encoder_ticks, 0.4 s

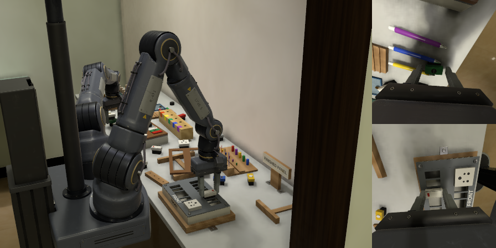R joints -45 42 -37 119 8 31 97, 378 -116 835, 0 0 -100, -100 0 0, 43. L joints 67 59 5 30 -17 68 -138, 298 803 792, -3 10 -100, -97 -25 0, 59. Torso joints 485. Base. Camera -200 -1285 1576, 37 86 -36, 92 -40 -2
1536,2526,1628,3406,2145,2397,3156,43,2815,2718,2100,2394,1858,2826,476,59,485,0,0,2048

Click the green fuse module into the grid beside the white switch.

1552,2544,1641,3405,2152,2378,3148,33,2813,2720,2099,2388,1857,2831,477,19,485,0,0,2048
